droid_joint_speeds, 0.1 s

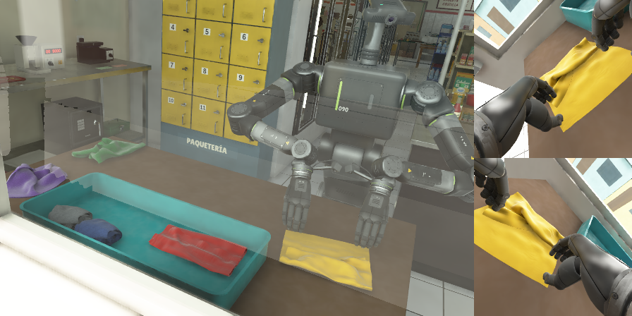R joints 63 27 -85 100 30 -67 64, 490 -27 854, 2 1 -100, 96 29 2, 40, tips 15 19 124, 21 74 125, 4 74 125, -13 74 122, -28 77 109. L joints 37 40 -56 115 19 -80 61, 454 154 854, 3 0 -100, -100 -2 -3, 39, tips 15 -20 124, 21 -74 125, 4 -74 126, -12 -75 122, -28 -77 109. Torso joints 332. Base. Camera 1489 221 1463, -83 -40 -38, -46 88 9

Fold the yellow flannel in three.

[-0.09, 0.04, -0.05, -0.15, -0.02, 0.24, -0.14, 0.58, 0.000, 0.000, 0.000, 0.000, 0.000, 0.000, 0.000, 0.000, 0.000, 0.000, 0.000, 0.000, 0.000, 0.000, 0.000, -0.15, -0.16, -0.07, -0.10, -0.30, -0.06, 0.23, 0.59, 0.000, 0.000, 0.000, 0.000, 0.000, 0.000, 0.000, 0.000, 0.000, 0.000, 0.000, 0.000, 0.000, 0.000, 0.000, 0.000, 0.000, 0.000, 0.00]
